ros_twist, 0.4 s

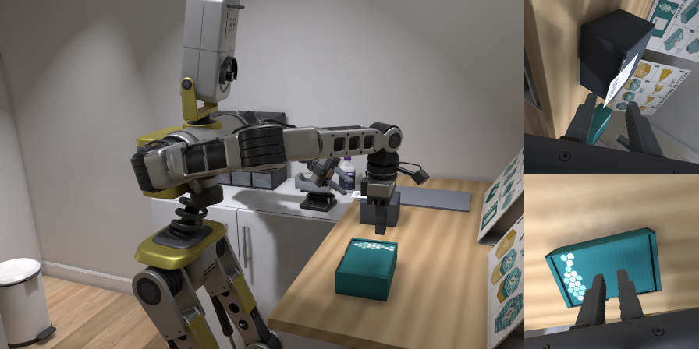R 515 -28 1004, 0 0 -100, 7 -100 0, 16. L 321 373 954, 84 -40 -38, 42 4 91, 36. Base. Camera 715 -1044 1450, -42 86 -29, 90 43 -4

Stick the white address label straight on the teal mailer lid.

right_twist: {linear: {x: 0.000, y: 0.000, z: 0.000}, angular: {x: 0.00, y: 0.00, z: 0.00}}
right_gripper: {position: 0.016}
left_twist: {linear: {x: 0.047, y: -0.019, z: -0.025}, angular: {x: 0.00, y: 0.00, z: 0.00}}
left_gripper: {position: 0.036}
cmd_vel: {linear: {x: 0.000, y: 0.000}, angular: {z: 0.000}}
